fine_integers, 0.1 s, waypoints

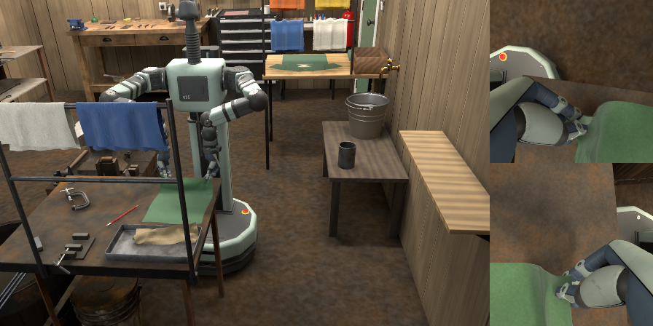R 430 -90 775, 62 36 -70, -57 -42 -71, 0, tips 11 36 105, 17 42 105, 8 44 107, -11 38 103. L 427 106 777, 63 -34 -70, 57 -41 71, 0, tips 12 -36 104, 18 -43 106, 2 -37 105, -11 -38 102. Base. Camera 2012 507 1724, -87 -13 -47, -12 99 -4
42954,-9009,77493,-21356,11229,-5366,0,1114,3604,10453,1710,4169,10533,779,4441,10721,-1076,3807,10255,42707,10635,77654,21321,11392,5685,0,1176,-3583,10449,1784,-4268,10567,248,-3721,10465,-1055,-3833,10233,0,0,0

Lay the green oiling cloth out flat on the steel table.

41697,-9042,76585,-21583,11486,-5056,0,1642,6483,8946,1599,2355,9654,389,3154,10010,-1073,3889,10250,41455,10597,76731,21520,11655,5356,0,1682,-6368,8965,1601,-2430,9656,490,-2986,10018,-1051,-3873,10225,41,-39,-2
